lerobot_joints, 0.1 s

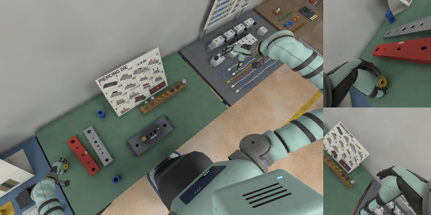R joints 43 127 -30 111 136 -67 33, 376 -439 1304, 0 0 -100, 100 0 0, 81, tips 13 -10 103, 20 89 104, 5 90 105. L joints 39 61 -52 48 125 -43 -39, 527 502 876, 0 0 -100, -94 35 0, 37, tips 13 -15 105, 20 -64 105, 5 -65 105. Torso joints 357. Base. Camera 243 118 1844, 24 -28 -93, -61 -79 8
{"right_j1.pos": 42.6, "right_j2.pos": 127.5, "right_j3.pos": -29.5, "right_j4.pos": 110.8, "right_j5.pos": 135.6, "right_j6.pos": -66.9, "right_j7.pos": 32.6, "right_grip.pos": 100, "right_thumb_x.pos": 12.6, "right_thumb_y.pos": -10.4, "right_thumb_z.pos": 103.3, "right_index_x.pos": 19.9, "right_index_y.pos": 88.9, "right_index_z.pos": 104.3, "right_middle_x.pos": 5.3, "right_middle_y.pos": 89.6, "right_middle_z.pos": 105.3, "left_j1.pos": 38.7, "left_j2.pos": 61.5, "left_j3.pos": -52.3, "left_j4.pos": 48.5, "left_j5.pos": 125.5, "left_j6.pos": -42.7, "left_j7.pos": -39.2, "left_grip.pos": 46, "left_thumb_x.pos": 13.2, "left_thumb_y.pos": -15.1, "left_thumb_z.pos": 104.6, "left_index_x.pos": 20.1, "left_index_y.pos": -64.4, "left_index_z.pos": 105.3, "left_middle_x.pos": 5.3, "left_middle_y.pos": -65.2, "left_middle_z.pos": 104.9, "t1.pos": 356.8, "forward.pos": 0.0, "left.pos": 0.0, "turn_left.pos": 0.0}

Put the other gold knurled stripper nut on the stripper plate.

{"right_j1.pos": 42.7, "right_j2.pos": 127.5, "right_j3.pos": -29.6, "right_j4.pos": 110.8, "right_j5.pos": 135.6, "right_j6.pos": -66.9, "right_j7.pos": 32.6, "right_grip.pos": 100, "right_thumb_x.pos": 12.6, "right_thumb_y.pos": -10.3, "right_thumb_z.pos": 103.3, "right_index_x.pos": 20.0, "right_index_y.pos": 88.9, "right_index_z.pos": 104.3, "right_middle_x.pos": 5.4, "right_middle_y.pos": 89.6, "right_middle_z.pos": 105.3, "left_j1.pos": 38.5, "left_j2.pos": 59.6, "left_j3.pos": -51.6, "left_j4.pos": 46.0, "left_j5.pos": 125.6, "left_j6.pos": -42.6, "left_j7.pos": -41.2, "left_grip.pos": 41, "left_thumb_x.pos": 13.2, "left_thumb_y.pos": -19.1, "left_thumb_z.pos": 103.6, "left_index_x.pos": 20.1, "left_index_y.pos": -61.4, "left_index_z.pos": 105.3, "left_middle_x.pos": 5.3, "left_middle_y.pos": -63.2, "left_middle_z.pos": 104.9, "t1.pos": 356.8, "forward.pos": 0.0, "left.pos": 0.0, "turn_left.pos": 0.0}
